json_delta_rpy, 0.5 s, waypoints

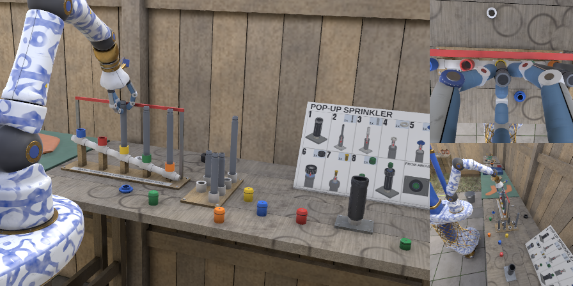R 599 137 239, 40 5 -91, -30 -94 -18, 16, tips 0 -15 146, 15 9 146, -14 9 145. Base. Camera -616 -843 581, 85 44 -28, 47 -88 3

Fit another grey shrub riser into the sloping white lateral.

{"arm": {"position": {"x": 0.2, "y": 0.4, "z": -13.3}, "rotation": {"roll": 0.0, "pitch": -0.1, "yaw": 0.0}, "grip": 0.01, "thumb": {"thumb_x": 0.0, "thumb_y": 15.4, "thumb_z": -8.1}, "index": {"index_x": -19.9, "index_y": -12.5, "index_z": -12.3}, "middle": {"middle_x": 17.2, "middle_y": -10.7, "middle_z": -11.0}}, "base": {"forward": 0.0, "left": 0.1, "turn_left": 0.0}}
